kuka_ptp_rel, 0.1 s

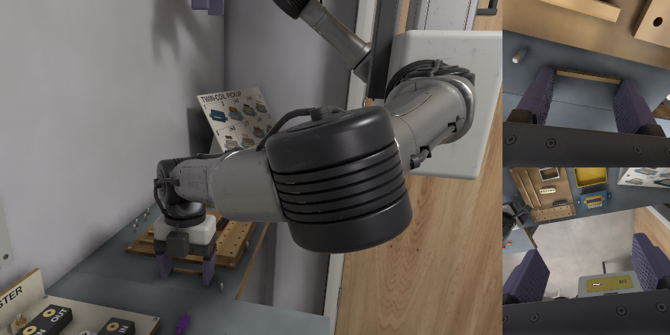R joints 129 4 -94 63 -55 106 -118, 500 30 487, 0 0 -100, 0 -100 0, 94. L joints 82 69 -103 115 78 -73 -38, 428 364 15, 0 0 -100, -100 -6 0, 68. Torso joints 310. Base. Camera 211 849 381, 20 -93 -31, -97 -22 3

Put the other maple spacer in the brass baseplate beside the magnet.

L: GRIP(61.0)
